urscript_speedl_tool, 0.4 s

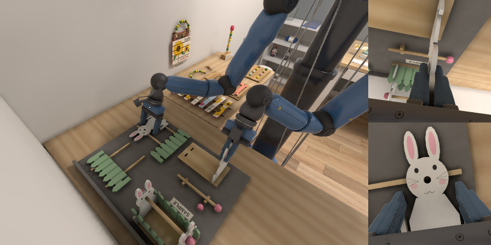R -135 610 580, -24 93 -27, -76 -1 65, 78. L 167 497 342, -35 84 -42, 76 0 -65, 10. Base. Camera 1438, 4 70 71, 100 -5 0

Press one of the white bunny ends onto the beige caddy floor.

speedl(in_tool([0.000, 0.000, 0.000, 0.00, 0.00, 0.00]), a=5) # right
rq_move(44) # right
speedl(in_tool([-0.015, 0.000, -0.021, 0.00, 0.00, 0.00]), a=5) # left
rq_move(254) # left
set_base([0.000, 0.000, 0.000])
